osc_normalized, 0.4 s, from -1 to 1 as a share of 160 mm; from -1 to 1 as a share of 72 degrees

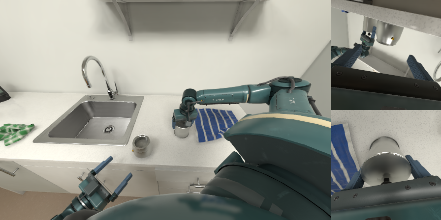R 391 -382 973, 15 -6 -99, 42 91 1, 90. L 371 -16 972, 35 -94 -1, 94 34 1, 110. Base. Head -36 39. Camera 98 -51 1434, 63 -46 -63, -59 -81 0

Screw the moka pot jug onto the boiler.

[0.014, 0.085, 0.273, 0.000, 0.002, 0.052, -0.46, 0.000, 0.000, 0.000, 0.000, 0.000, 0.000, -1.00, 0.000, 0.000, 0.000, 0.000, 0.000]
